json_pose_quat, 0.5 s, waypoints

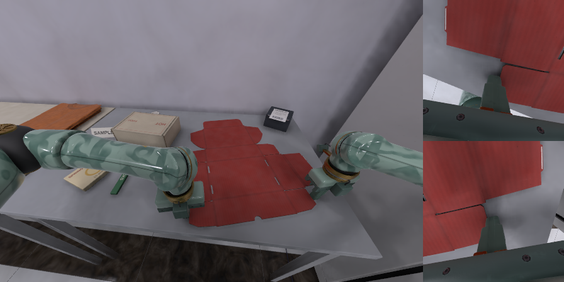R 450 -337 12, 1 -1 -100, 14 -99 1, 0. L 392 75 17, 0 1 -100, 13 -99 -1, 0. Base. Head 0 40. Camera 214 0 442, 76 0 -64, 0 -100 0
{"right": {"position": [0.450, -0.337, 0.012], "rotation": [0.007, 0.997, 0.071, 0.002], "gripper": 0.000}, "left": {"position": [0.392, 0.075, 0.017], "rotation": [0.004, -0.998, -0.066, 0.001], "gripper": 0.000}, "base": [0.000, 0.000, 0.000], "head": [-0.001, 0.701]}

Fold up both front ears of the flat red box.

{"right": {"position": [0.450, -0.334, 0.010], "rotation": [0.001, 0.997, 0.072, 0.002]}, "left": {"position": [0.394, 0.065, 0.042], "rotation": [-0.108, -0.992, -0.067, -0.007]}}
